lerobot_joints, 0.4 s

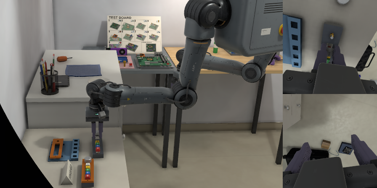R joints 13 -6 -27 82 2 -97 26, 463 -26 873, 0 0 -100, 0 -100 0, 94. L joints 4 -1 65 95 -37 -98 -52, 266 564 856, 0 0 -100, -40 -92 0, 17. Torso joints 549. Base. Camera -1063 1198 1641, 78 -50 -37, -52 -85 4
{"right_j1.pos": 12.8, "right_j2.pos": -6.5, "right_j3.pos": -27.2, "right_j4.pos": 82.4, "right_j5.pos": 1.9, "right_j6.pos": -96.7, "right_j7.pos": 26.0, "right_grip.pos": 100, "left_j1.pos": 4.3, "left_j2.pos": -1.0, "left_j3.pos": 65.1, "left_j4.pos": 95.3, "left_j5.pos": -36.7, "left_j6.pos": -97.8, "left_j7.pos": -51.9, "left_grip.pos": 18, "t1.pos": 548.9, "forward.pos": 0.0, "left.pos": 0.0, "turn_left.pos": 0.0}

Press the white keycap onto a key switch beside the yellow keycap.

{"right_j1.pos": 12.8, "right_j2.pos": -6.4, "right_j3.pos": -27.3, "right_j4.pos": 82.4, "right_j5.pos": 2.0, "right_j6.pos": -96.7, "right_j7.pos": 26.0, "right_grip.pos": 100, "left_j1.pos": 3.8, "left_j2.pos": -0.7, "left_j3.pos": 64.8, "left_j4.pos": 94.2, "left_j5.pos": -36.7, "left_j6.pos": -96.3, "left_j7.pos": -51.8, "left_grip.pos": 0, "t1.pos": 548.9, "forward.pos": 0.0, "left.pos": -0.1, "turn_left.pos": 0.0}
